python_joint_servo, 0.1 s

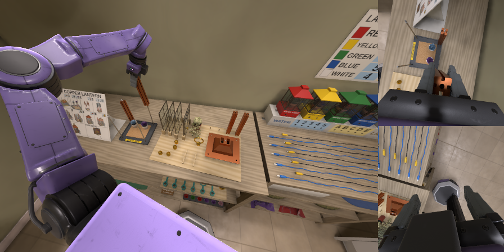R joints 167 17 -22 85 16 -91 48, 461 -480 400, 0 0 -100, -71 -71 0, 94. L joints 149 49 24 78 66 112 76, 517 529 349, -7 41 -91, 96 26 4, 28. Torso joints 842. Base. Head 26 50. Camera 119 34 694, 58 28 -77, 44 -90 0
right.servo_j([2.917, 0.296, -0.391, 1.486, 0.284, -1.588, 0.846])
right.gripper.move(0.094)
left.servo_j([2.594, 0.858, 0.424, 1.369, 1.152, 1.955, 1.332])
left.gripper.move(0.028)
torso.move(0.842)
base.move(0.000, 0.000, 0.000)
head.move(0.455, 0.873)

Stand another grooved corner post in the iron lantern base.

right.servo_j([2.916, 0.296, -0.390, 1.484, 0.284, -1.588, 0.846])
left.servo_j([2.515, 0.821, 0.436, 1.346, 1.157, 1.945, 1.351])
left.gripper.move(0.000)
